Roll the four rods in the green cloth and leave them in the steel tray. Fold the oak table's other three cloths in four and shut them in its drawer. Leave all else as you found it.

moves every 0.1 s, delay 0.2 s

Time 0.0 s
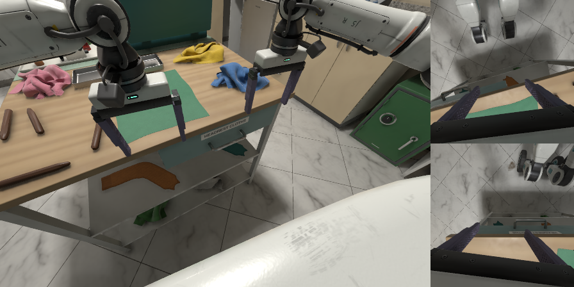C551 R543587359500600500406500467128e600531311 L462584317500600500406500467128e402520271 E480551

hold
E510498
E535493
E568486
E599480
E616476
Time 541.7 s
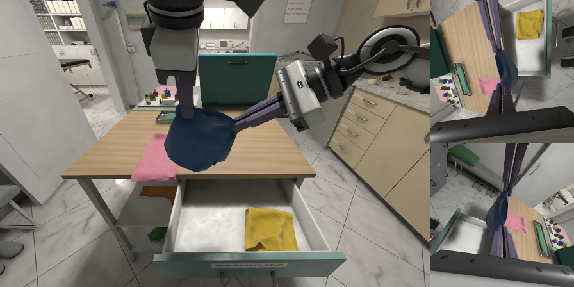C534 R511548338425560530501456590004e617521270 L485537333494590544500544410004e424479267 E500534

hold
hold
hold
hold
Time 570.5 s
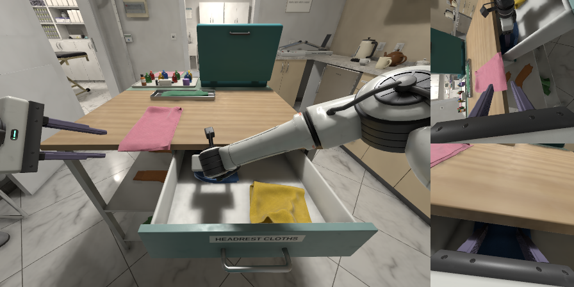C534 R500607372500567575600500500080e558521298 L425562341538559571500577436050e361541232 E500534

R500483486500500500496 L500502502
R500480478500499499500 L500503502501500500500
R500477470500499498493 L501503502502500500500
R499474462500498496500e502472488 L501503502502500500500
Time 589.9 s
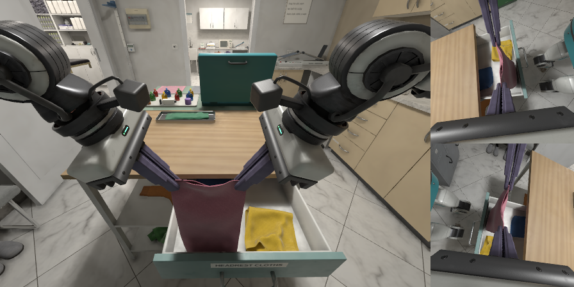C534 R512569311463590523501476597003e607502268 L479569311538590522499524403003e385503266 E500534

R500509519 L500509519
R500513520 L499513520
R500517521500500499500 L499517521e507503511
R500521522 L500521522500500501500
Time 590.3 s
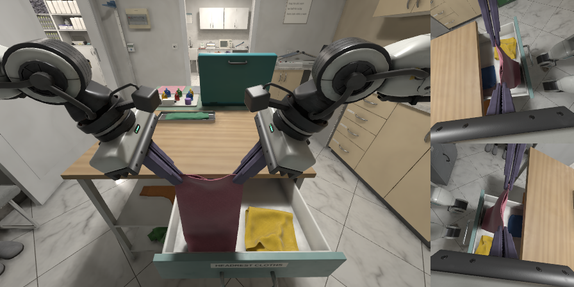C534 R512572319463590522500476597003e605505273 L479573319538590522499524403003e387506271 E500534

R500524522500501499500 L500523522
R500525522 L500525522
R499523521 L499524521501499501500
R500521519e492508510 L500522519
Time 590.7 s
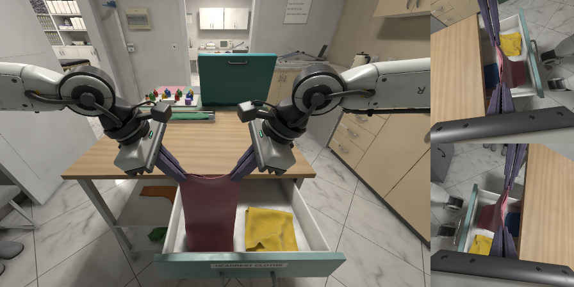C534 R512583329464591522500477597003e601509279 L479583329537590521499523403003e391509277 E500534

R500520518501500500500 L500520518
R500520518 L500519518
R500520518 L500519519
R500518517 L500518517
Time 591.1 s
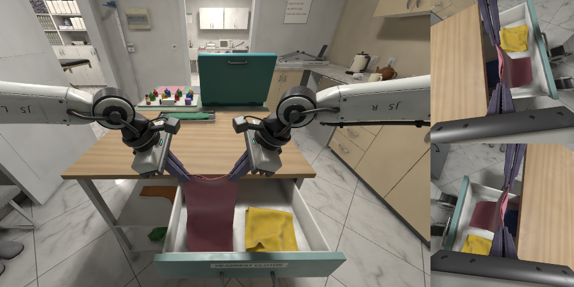C534 R512592337464591523500476597003e598514284 L479592337536591522499524403003e394513282 E500534

R500516516 L499516515
R500513513 L499514513
R500511510 L500511510
R500506505 L501505505
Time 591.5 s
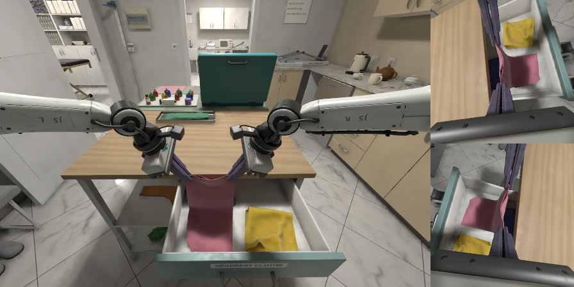C534 R512600345464591523500476597003e595519288 L479600345536591522499524403003e397518287 E500534

L500501501
hold
hold
hold
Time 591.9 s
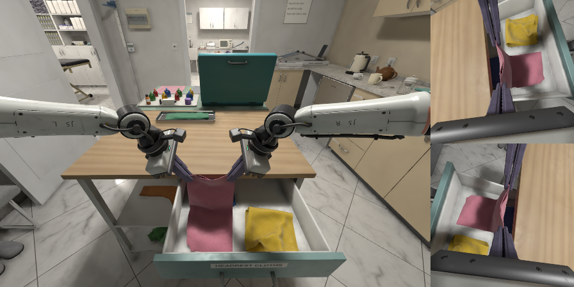C534 R512602346464591523501476597003e595520288 L479602347536591523499525403003e398519287 E500534

L500500500
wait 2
R500503498 L500503498499500500500
R500507494499500500500 L500507494
R500512490498500500500 L500511491499500500500e499500499
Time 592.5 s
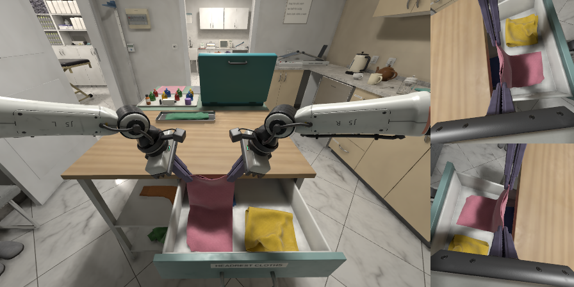C534 R512603346464591523501476597003e595520288 L479603347536591522499524403003e398519287 E500534

R499514487 L499513489498500500500e499500499
R499515486498500500500 L500514488
R499516486498500500500 L500516487498500500500
R499517484497500500500 L500516486497500500500
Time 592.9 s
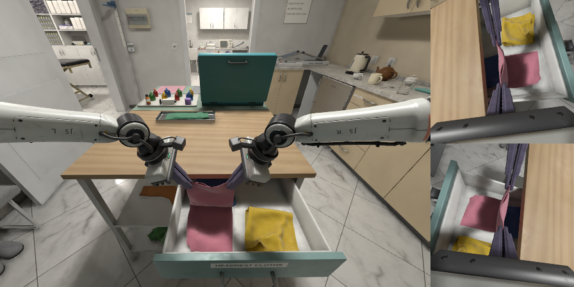C534 R512608341464591521501478598003e595521288 L479608342536591521499522403003e397519287 E500534

R500517483497500499500e498500501 L499516485497500500500
R500518483497500499500 L499517484497500500500
R499518482497500499500 L499518483497500501500
R499519481497500499500 L500519482497500501500
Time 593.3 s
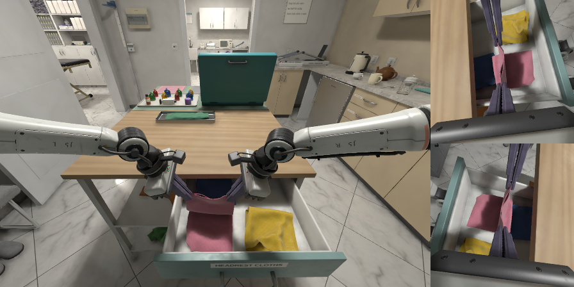C534 R512616334465592517501482598003e595522289 L478615335536592517500518402003e396522287 E500534

R499519480497500499500 L500519482497500501500e497512502
R500521480496500499500 L499521482497500500500e496517502
R499523479496500500500 L499522482496500500500e495516501
R499524479496500500500e504519503 L500523481497500500500e495518500
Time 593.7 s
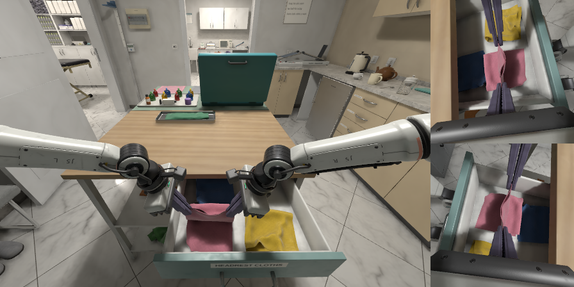C534 R511625325466593513500487599003e594524290 L478624327535593513499514401003e395527288 E500534

R499522479497500500500e504521502 L500522482498500500500e494517500
R499520482497500500500 L500519483
R499517485 L499516486499500501500
R500514487499500499500 L499514488e498512500
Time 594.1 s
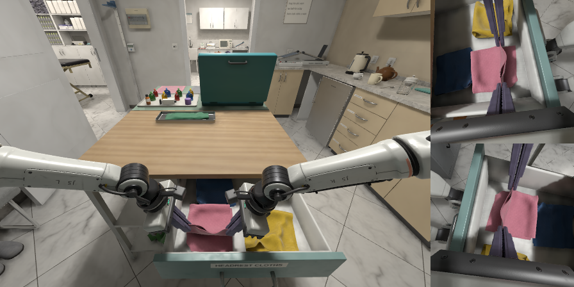C534 R511635316466594508500492600003e594532292 L478634319535593510499511401003e394533288 E500534

R500511489499500499500e498508502 L500512490500500501500e497514499
R499507493499500499500e500508501 L499507494e497509499
L500502498
hold
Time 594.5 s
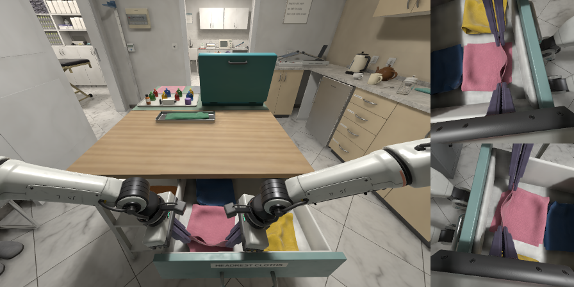C534 R510639312467594507500493600003e594535292 L477639315533594510499511401003e393538288 E500534

hold
R501501500499500500519 L500500500500500500525
hold
R500501500500500500500
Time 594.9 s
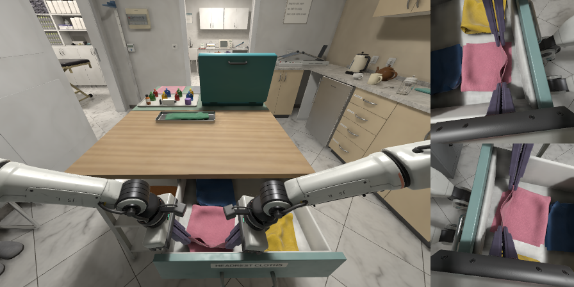C534 R510640312467594507501493600003e594535292 L477639315533594510499511401003e393538288 E500534

hold
hold
hold
hold
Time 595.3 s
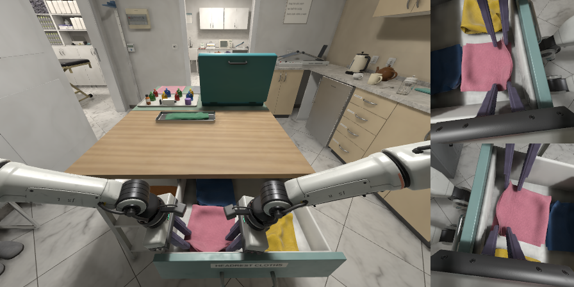C534 R510640312467594507501493600022e594535292 L477639315533594510499510401028e393538288 E500534

R500497500 L499497500
R501493500 L498494500
R502488500 L498490500
R503486500 L498487500
R504484500 L497485500
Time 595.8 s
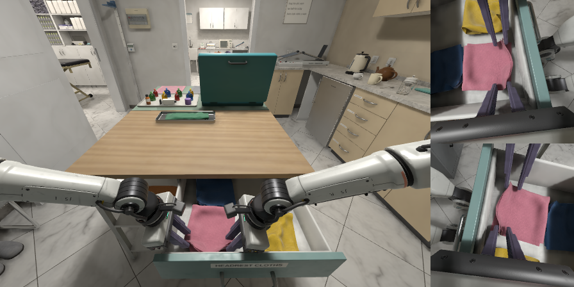C534 R511637311467594507500493600022e595534291 L477636315533594510499510401028e392537287 E500534

R504483500 L496483500
R504479500 L495480500
R506475500 L494476500
R508470500 L493471499
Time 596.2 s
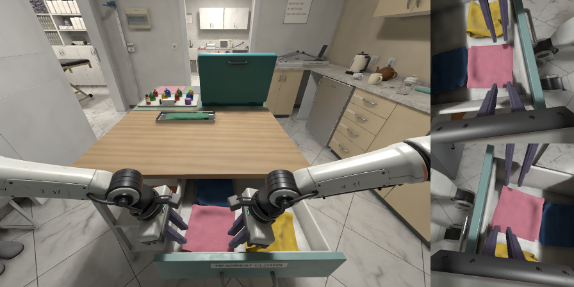C534 R513629311467594507501493600022e598529289 L475628315533594510499511401028e389533285 E500534

R510465500e512481487 L491466500e490483486
R510463500 L490464500
R510464500 L490464500
R509468500 L491468500
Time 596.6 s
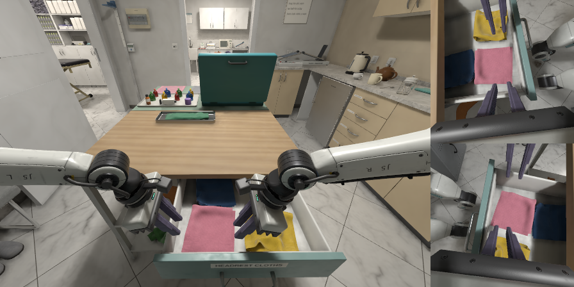C534 R517614312467594507501493600022e604522283 L471614315533594510499511401028e384527279 E500534

R507473500 L493474499
R505483500 L495484499
L498493500
hold
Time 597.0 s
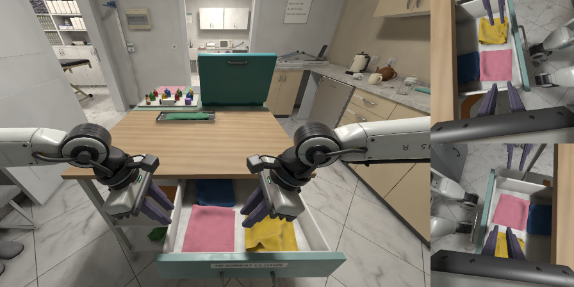C534 R520602311467594507501493600022e608518278 L468602315533594510499511401028e380524274 E500534

hold
R500500500
hold
R500500498500500499500 L499500500500500501503
R500502490499500497500 L495500499
R501505480499500495503 L490499498500500501506
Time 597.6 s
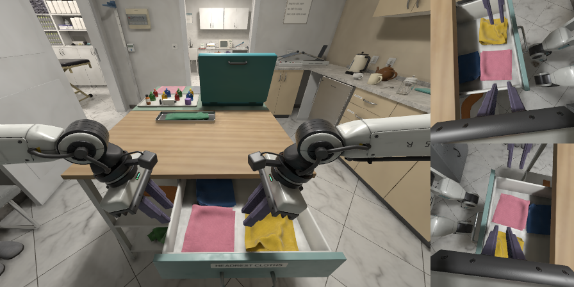C534 R520602311468594507501493600022e608518278 L468602315533594510499510401028e381523274 E500534

R501507472499501494500e492489501 L487498498500500501500
R502508468498501493504e489487503 L485497497500500502503
R502508467497500493500e486490505 L483497497
R502510468497500493500e485490506 L482497497500499502503
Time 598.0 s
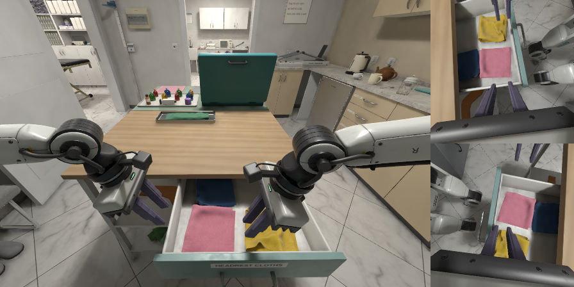C534 R520604302475597505501495600026e605514279 L463601314531594510499511401037e378524270 E500534

R501512472498500494500e484493507 L481497496
R501513476500500495500e484495508 L480496496500500502503
R501518481501500495503e484498511 L479496495500500503500
R501522485502500497500 L479496496500500503503
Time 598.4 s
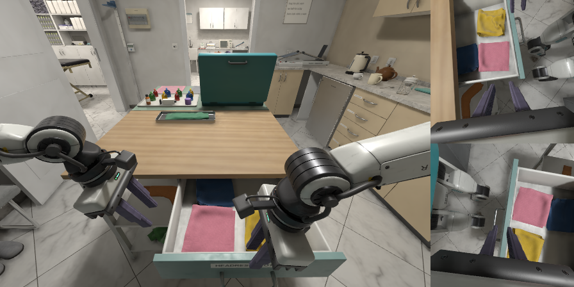C534 R521609288485599502501498600026e598510282 L455600313529595510499511401043e373525264 E500534

R501525489504500498500 L478497496500500503500
R501526493505500499500 L478496496499499503503
R501524497505500500500 L478496496
R502522500504500501500 L479496496500500502500
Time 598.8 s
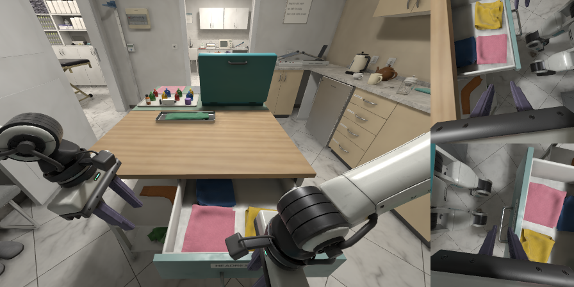C534 R521619282490599507501493600029e591513288 L445598311525596510499511401049e369527257 E500534

R501520502503500501500 L480497496500500503500e494502486
R501519502503500501500 L481497496500500503505e495501487
R500520503e501523507 L481497496
R499520503500500501500e505528505 L482497496500500502503
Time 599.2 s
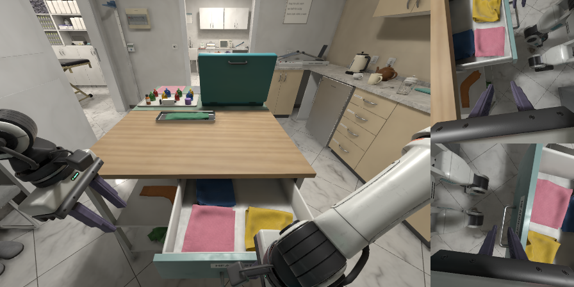C534 R522629282489599513501487599029e589521291 L436596309522597510499511401054e366529251 E500534

R498520503500500501500e505527504 L484498497
R498519503e504526503 L487498497500500502503
R498516502500500501500e505523501 L488498498500500502500
R499512502e503516500 L491498498
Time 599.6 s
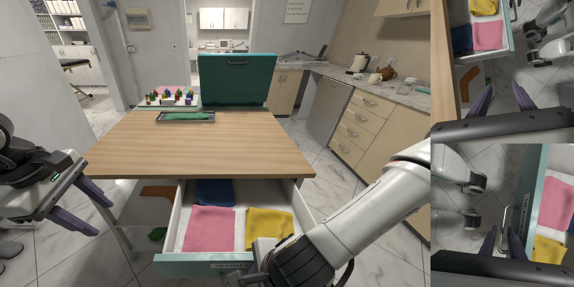C534 R521638284487598513501487599029e591533293 L428595308520598510499511401060e364532245 E500534

R499507501e501510500 L495499499499499501500
R500502500
hold
R500499500500500500471
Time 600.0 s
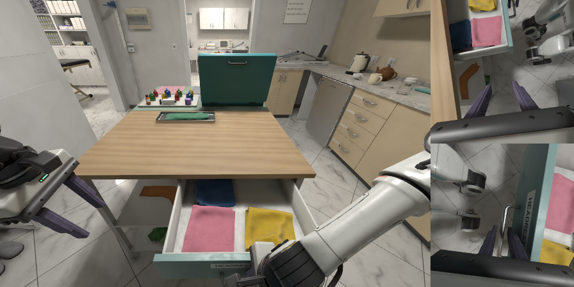C534 R521643284487598513501487599029e592538293 L425595307518598510500510401060e363532244 E500534

hold
hold
hold
hold
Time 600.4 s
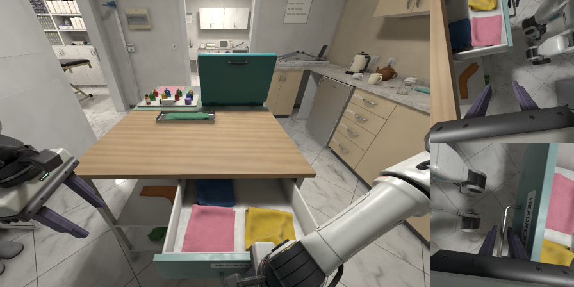C534 R521642284487598513501487599019e592538293 L425595307518598510500510401060e363532244 E500534

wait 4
R500500500
R500500504501500500500
R500500509502500500500
R500500515503501500500
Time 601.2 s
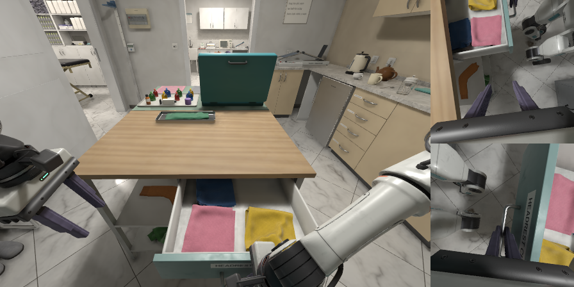C534 R521642284487598513500487599012e592537293 L425595307518598510500510401060e363532245 E500534

R500500519504501500500
R500500521505501500500
R500500522505501500500e504503499
R500499523505501500500e508509497
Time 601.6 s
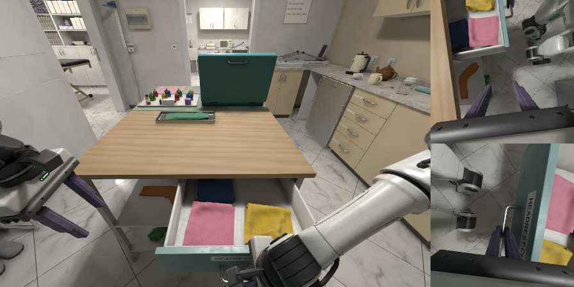C534 R521642290486598517500483598012e592537293 L425595307518598510500510401060e363532245 E500534

R500499524505501500500
R500499526506501500500
R500499528506501500500
R500499529506501500500
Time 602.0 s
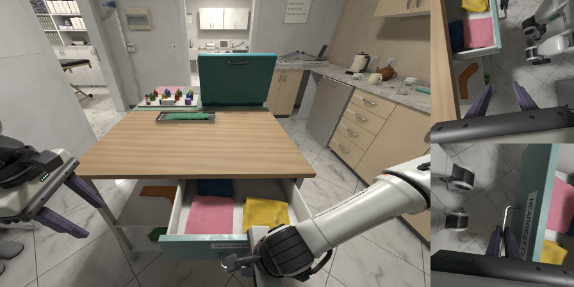C534 R521642299486596523500477597012e594539292 L425595307518598510500510401060e363532245 E500534

R500499530506501500500
R500499530506501500500
R500499530507501500500e498500501
R500499530507501500500e495499502
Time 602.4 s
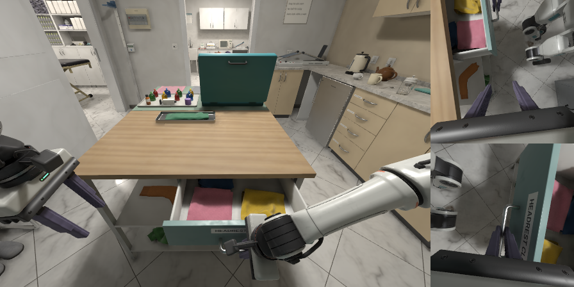C534 R521642310486594530500470595012e594540292 L425595307518598510500510401060e363532245 E500534

R500499531506501500500
R500499531506501500500
R500499530506501500500
R500499530506501500500
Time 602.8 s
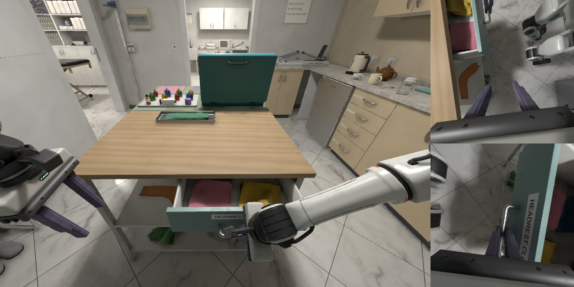C534 R521642322486592537500462593012e593539293 L425594307518598510500510401060e363532245 E500534

R500499530506501500500
R500499529506501500500e496501502
R500499528505501500500e493501503
R500499527505501500500e496502502
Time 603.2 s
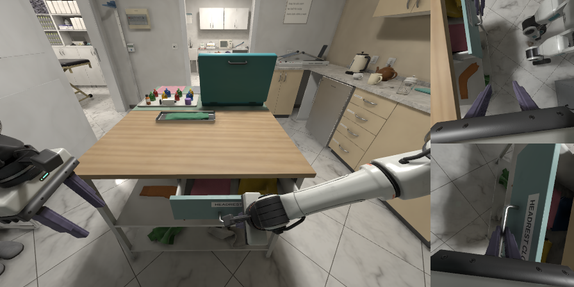C534 R521642334487589544500455590012e592540294 L425594307518598510500510401060e363532245 E500534

R500499526505501500500e496503502
R500499524504501500500e496500502
R500499523503501500500
R500499521503501500500
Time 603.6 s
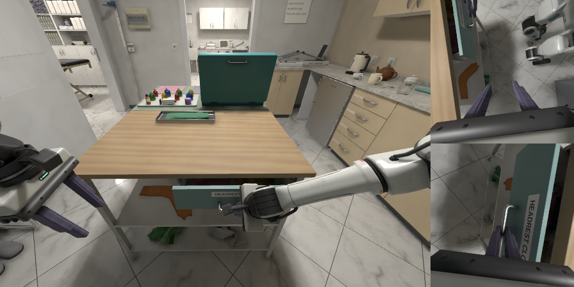C534 R521642345487586549500451587012e589541295 L425594307518598510500510401060e363532245 E500534

R500499519
R500499517502500500500
R500499516
R500499514
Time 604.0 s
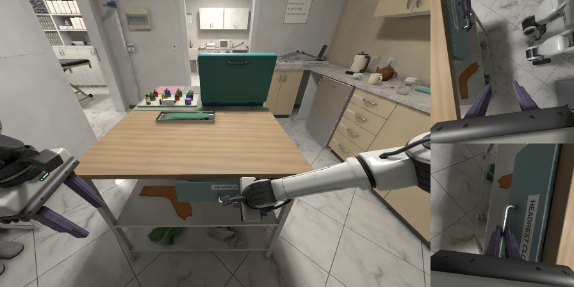C534 R521642353487585551500449586012e587541296 L425595307518598510500510401060e363532245 E500534

R500499511502501500500
R500499505
hold
hold
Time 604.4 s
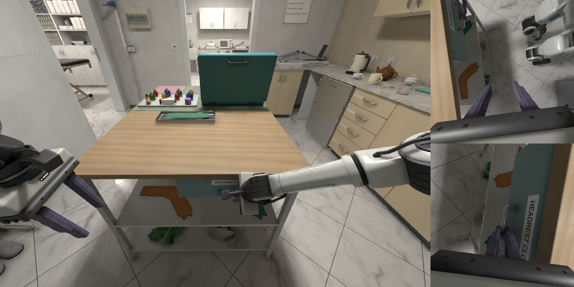C534 R521642357487584552500447585012e586542296 L425595307518598510500510401060e363532244 E500534

R500499501500500501514
hold
hold
hold
R500500500500501500500
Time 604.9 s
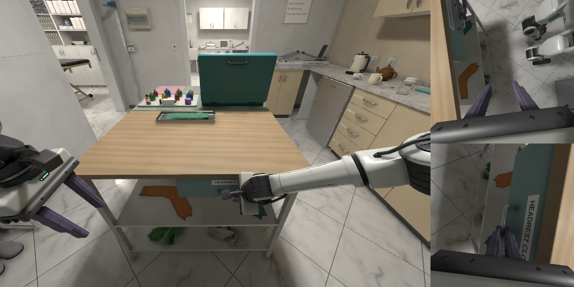C534 R521642357486584552500447585012e586542296 L425595307518598510500510401060e363532244 E500534

hold
R500498497
R501493494
R502488492
